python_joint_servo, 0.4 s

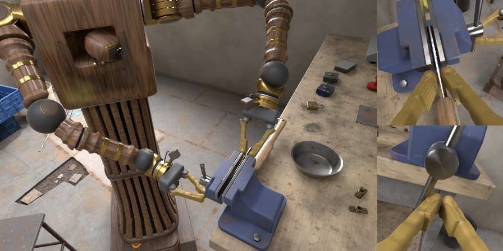R joints 59 -12 56 57 137 -45 -46, 496 224 -8, 70 69 -17, 70 -71 0, 0. L joints 117 76 38 105 116 27 -39, 482 360 116, 45 -46 -76, -71 -70 0, 6. Torso joints 524. Camera 930 131 609, -77 13 -63, 22 97 -7
right.servo_j([1.033, -0.208, 0.978, 0.997, 2.385, -0.783, -0.807])
right.gripper.move(0.000)
left.servo_j([2.044, 1.329, 0.661, 1.837, 2.033, 0.467, -0.688])
left.gripper.move(0.006)
torso.move(0.524)

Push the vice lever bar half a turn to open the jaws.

right.servo_j([1.018, -0.226, 0.976, 0.986, 2.392, -0.786, -0.821])
right.gripper.move(0.001)
left.servo_j([2.043, 1.329, 0.661, 1.836, 2.033, 0.466, -0.688])
left.gripper.move(0.000)
